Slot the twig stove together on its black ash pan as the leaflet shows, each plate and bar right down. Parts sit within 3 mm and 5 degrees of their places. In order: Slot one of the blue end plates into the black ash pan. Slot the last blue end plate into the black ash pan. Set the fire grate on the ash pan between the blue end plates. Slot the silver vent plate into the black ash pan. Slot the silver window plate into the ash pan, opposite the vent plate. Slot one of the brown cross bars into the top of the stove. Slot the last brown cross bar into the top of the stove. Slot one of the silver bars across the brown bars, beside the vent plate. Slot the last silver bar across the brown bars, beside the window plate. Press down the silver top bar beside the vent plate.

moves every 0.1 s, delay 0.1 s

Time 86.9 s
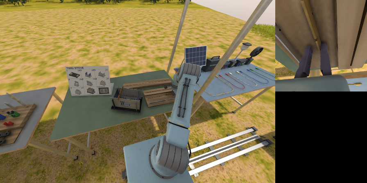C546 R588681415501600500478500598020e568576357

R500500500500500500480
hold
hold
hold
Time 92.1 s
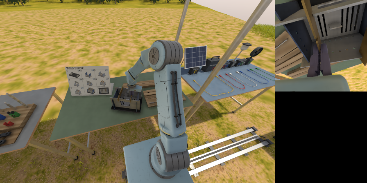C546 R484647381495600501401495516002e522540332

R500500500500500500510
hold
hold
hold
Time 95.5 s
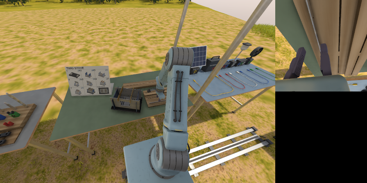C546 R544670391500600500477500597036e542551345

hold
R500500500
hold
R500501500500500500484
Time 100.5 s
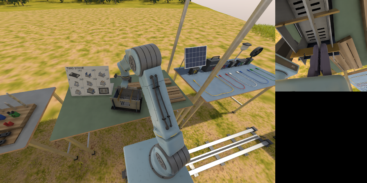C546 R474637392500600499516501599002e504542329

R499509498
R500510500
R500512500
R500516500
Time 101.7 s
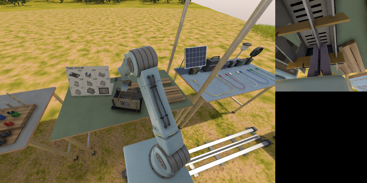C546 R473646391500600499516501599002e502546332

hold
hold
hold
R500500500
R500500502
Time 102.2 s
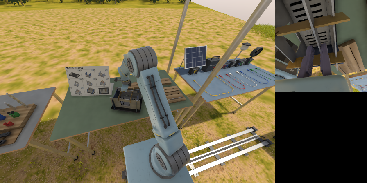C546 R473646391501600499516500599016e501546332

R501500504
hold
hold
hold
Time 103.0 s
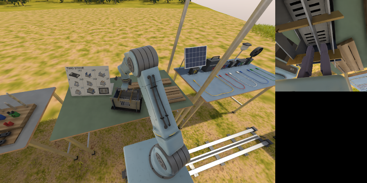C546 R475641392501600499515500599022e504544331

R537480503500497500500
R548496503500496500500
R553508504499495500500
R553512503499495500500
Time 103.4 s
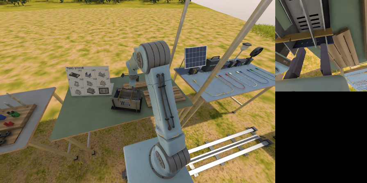C546 R494637394501600499509501600036e514539329

R553515503500495500500e528500508
R552516503500495500500e529502509
R552515503500495500500
R553516504500495500500
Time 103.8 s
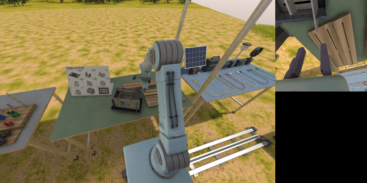C546 R514642395500600499502501600036e523539332

R553516504500496500500
R553515503500496500500
R552515503500495500500
R552515503500495500500
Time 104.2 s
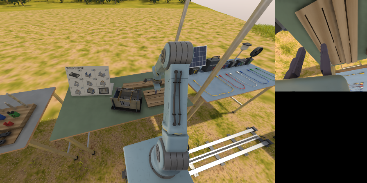C546 R540650397500600500494500600036e538543338

R552515504500496500500
R552515503500496500500
R552515504500495500500e534514508
R553516504500495499500e536515507
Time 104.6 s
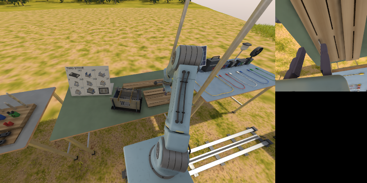C546 R564657399500600499487500599036e552548342

R551517503500496500500e533517507
R549518503500496500500e532518506
R545520503501496500500
R538522503501496500500
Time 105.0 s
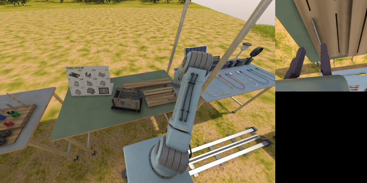C546 R582664400500600500482500598036e562554344

R525522502
R512520501500499499500
R503511500
R500503500
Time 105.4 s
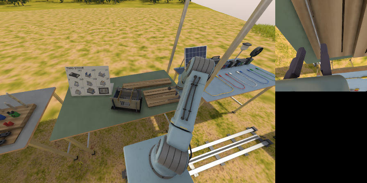C546 R592673401500600500478500598036e571562347

R500500500
hold
R500501500500500500484
R500506500
R500513500
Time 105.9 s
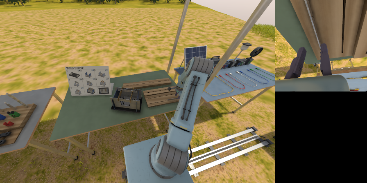C546 R592673401500600500478500598031e571563348

R500518499
R500518498
R500515496
R501509496
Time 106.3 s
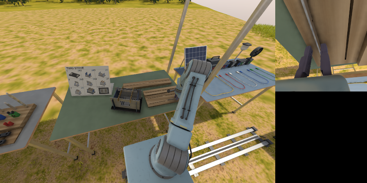C546 R592681400500600500478500598020e572568350

R501505497500501501500
hold
hold
R499499500500500500480
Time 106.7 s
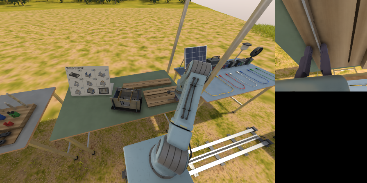C546 R592682399499600500479500598020e573568350

hold
R500500500
hold
hold
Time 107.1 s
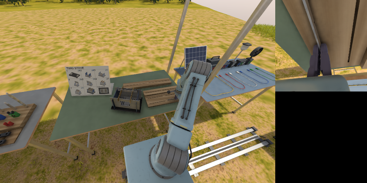C546 R592682399499600500479500598002e573568350

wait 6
R501501500
hold
hold
R500501500
R500499500
R500491500
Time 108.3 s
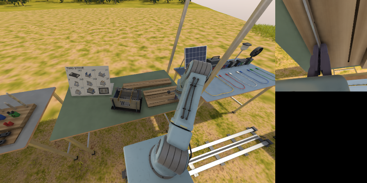C546 R592682399499600500479500598002e573568350

R499480500
R492466497
R484458494500501500500
R473460489500503500500
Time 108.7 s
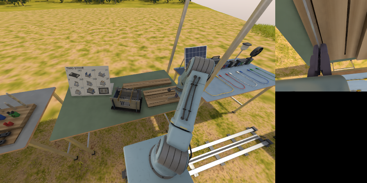C546 R589669398500600500480500598002e569559345

R463467485500504500500
R456473483499504500500
R453477482499504500500
R452480482500504500500e472476481
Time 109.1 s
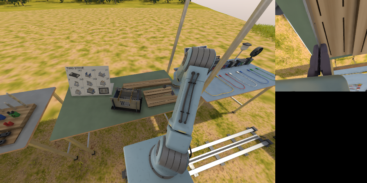C546 R571657391500600500486500599002e555545337

R451482482500504500500
R451482484500505501500
R450482485500505501500
R450481486500504500500
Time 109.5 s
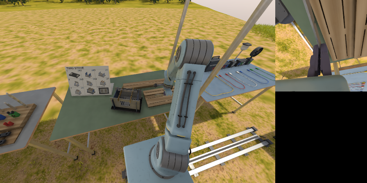C546 R552650384500600500492500600002e546539331

R449481487500504500500
R450481490500505500500
R449481491500505500500
R448481493500504501500
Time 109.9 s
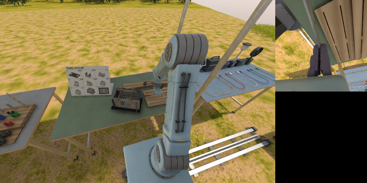C546 R530641379500600501499499600002e533532322

R448482495500504501500
R449482498500504500500
R447481499500504500500e483499493
R448482500500505500500e485500496
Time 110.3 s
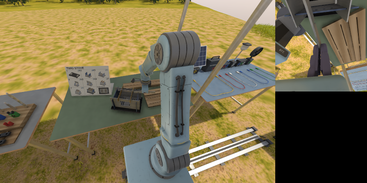C546 R504632377500600500506500600002e522530315

R449483502500505500500
R448486502500504501500
R450493502500504501500
R457506502500504500500
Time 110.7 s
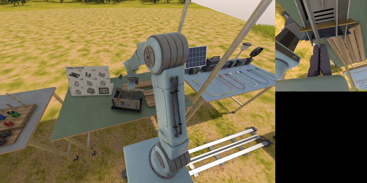C546 R485627377499600500512500599002e516530315

R465520501500503500500
R480524501
R493521500
R499512500
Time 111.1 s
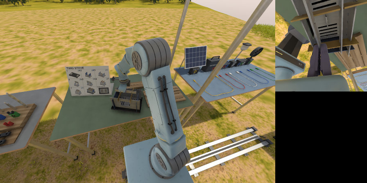C546 R472634377500600500516500599002e508535320

hold
R501500500
hold
R500500500
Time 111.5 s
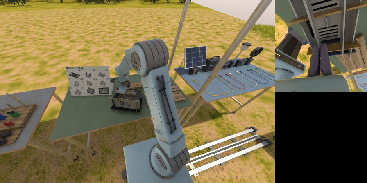C546 R472636377499600500516500599002e507536321

R498502498
R497506496
R498509497
R499510499
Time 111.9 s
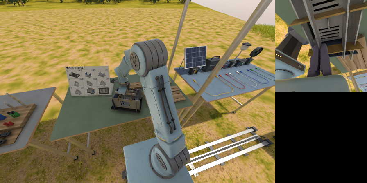C546 R471638376499600500516500599002e506537321

R500510500
R500511500
R500515500
R500521500
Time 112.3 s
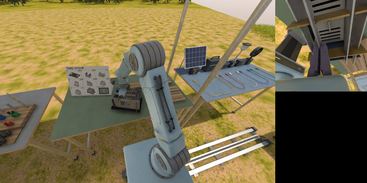C546 R471643376499600500516500599002e504539324

R500516500
hold
R500504500
R500501500
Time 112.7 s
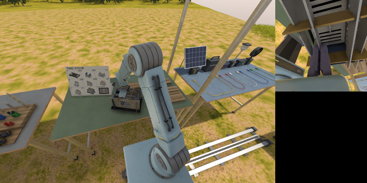C546 R471646376499600500516500599002e503540325

hold
hold
R500501500500500500510
hold
hold
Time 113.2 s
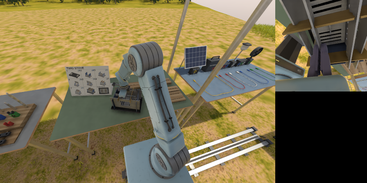C546 R471646376499600500516500599010e504539325

hold
hold
R501500502
R501498504500500500540
R501490504500500500540
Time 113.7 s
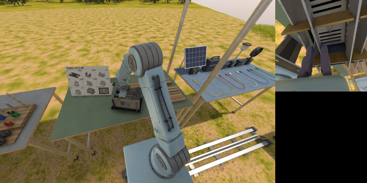C546 R471646377499600500516500599016e504540325

R499480502500500500540
R496471501500500500540
R491467502500500500532
R481468504
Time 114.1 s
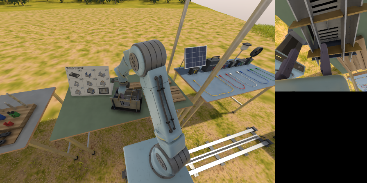C546 R470636378499600500516500599061e505537322

R472472507500500499500
R466478509
R467482509
R474486506
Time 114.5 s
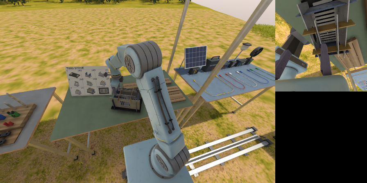C546 R456624381500600500516500599072e500538321

R483491504
R491496502
hold
hold
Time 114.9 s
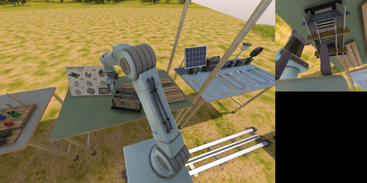C546 R451621382500600500516500599072e498540321

hold
R511504498500500500460e509496500
R524509495500500500460
R538513493500500500460
R546517490500500500460
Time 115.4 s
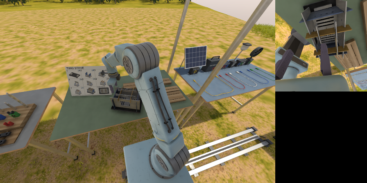C546 R458624380500600500516500599055e503537320

R548520490500500500472
R545521490
R530520493
R517518496
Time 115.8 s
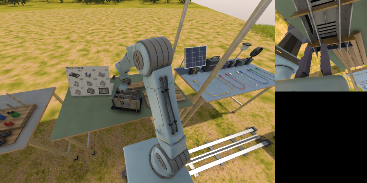C546 R476631377500600500516500599020e509534318

R507510499
R502503500
R500500500
hold
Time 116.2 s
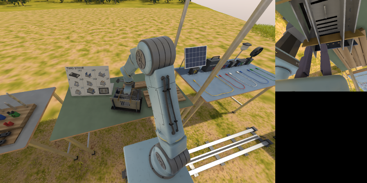C546 R481636376500600500516500599020e510534319

R499501500
R498507501
R496514501
R497517501
R498517499
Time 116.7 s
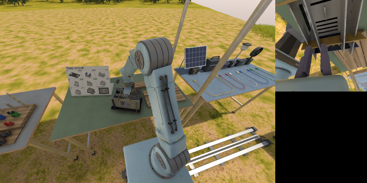C546 R480640376500600500516500599020e509535321

R499514496
R499510495
hold
R500502499
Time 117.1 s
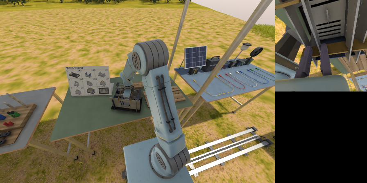C546 R479645375500600500516500599020e507537323

hold
R500500499499500500480
hold
R500500500500500500500
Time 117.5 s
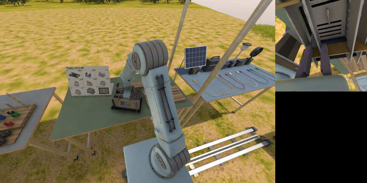C546 R479646375500600500516500599016e507537323

hold
hold
hold
R500498500499500497500
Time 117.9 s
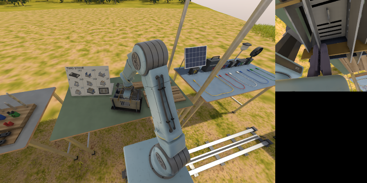C546 R479646375500600500516500599002e507537323

R499495500499500493500
R498494500499500491500
R498495501499500492500
R498495501499500493500
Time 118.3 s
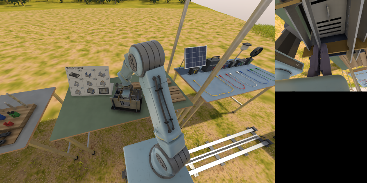C546 R479644375510600498516500599002e503538322

R498496501499500494500
R498498501500500498500
R499502500501500502500
R499504500501500505500
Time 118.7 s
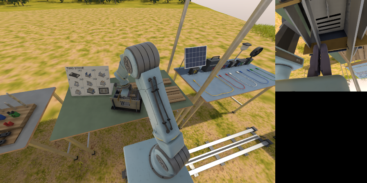C546 R478643375515599497516500599002e501539322

R499504500501500506500
R499504500501500506500
R499504500501500506500
R499506500501500507500
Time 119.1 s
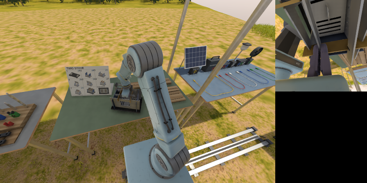C546 R479644375507600499516500599002e504538323

R499506500501500506500
R499506500
R499507500500500501500
R500506500
